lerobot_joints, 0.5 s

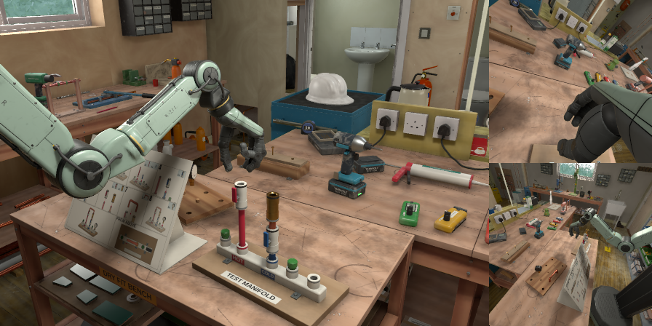R joints 26 28 92 -9 -91 16, 644 -289 1099, -8 8 -99, 70 -70 -12, 35, tips 20 29 148, 30 84 150, 8 84 150, -14 49 80. Torso joints 834. Base. Camera -325 -675 1516, 87 33 -37, 35 -94 -2
{"j1.pos": 26.0, "j2.pos": 27.5, "j3.pos": 92.2, "j4.pos": -9.5, "j5.pos": -90.7, "j6.pos": 16.3, "grip.pos": 31, "thumb_x.pos": 19.6, "thumb_y.pos": 29.0, "thumb_z.pos": 148.4, "index_x.pos": 30.3, "index_y.pos": 83.5, "index_z.pos": 150.3, "middle_x.pos": 8.0, "middle_y.pos": 83.6, "middle_z.pos": 149.8, "ring_x.pos": -13.7, "ring_y.pos": 48.7, "ring_z.pos": 79.5, "t1.pos": 834.0, "forward.pos": 0.0, "left.pos": 0.0, "turn_left.pos": 0.0}

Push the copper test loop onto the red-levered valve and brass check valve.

{"j1.pos": 15.2, "j2.pos": 29.0, "j3.pos": 83.4, "j4.pos": -11.5, "j5.pos": -85.5, "j6.pos": 22.1, "grip.pos": 31, "thumb_x.pos": 19.8, "thumb_y.pos": 28.6, "thumb_z.pos": 148.5, "index_x.pos": 30.3, "index_y.pos": 83.7, "index_z.pos": 150.3, "middle_x.pos": 8.0, "middle_y.pos": 83.8, "middle_z.pos": 149.9, "ring_x.pos": -13.7, "ring_y.pos": 48.7, "ring_z.pos": 79.6, "t1.pos": 834.0, "forward.pos": 0.0, "left.pos": 0.0, "turn_left.pos": 0.0}
